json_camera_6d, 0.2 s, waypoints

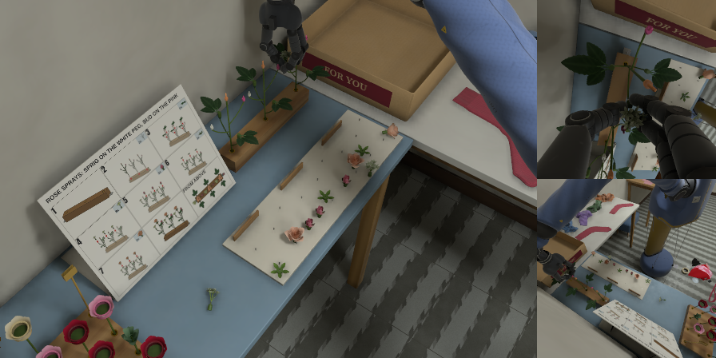R 41 -305 1509, 9 71 69, 89 25 -37, 0, tips 0 -9 176, 15 14 178, -15 7 176. Base. Camera 1183, 0 -62 -78
{"arm": {"position": [0.041, -0.305, 1.509], "rotation": [0.437, -0.653, 0.618, 0.895, 0.249, -0.370], "gripper": 0.000, "thumb": [0.000, -0.009, 0.176], "index": [0.015, 0.014, 0.178], "middle": [-0.015, 0.007, 0.176]}, "base": [0.000, 0.000, 0.000]}

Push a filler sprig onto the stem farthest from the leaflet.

{"arm": {"position": [0.036, -0.306, 1.510], "rotation": [0.437, -0.654, 0.617, 0.895, 0.248, -0.371], "gripper": 0.000, "thumb": [0.000, -0.005, 0.174], "index": [0.015, 0.009, 0.176], "middle": [-0.015, 0.007, 0.176]}, "base": [0.000, 0.000, -0.001]}
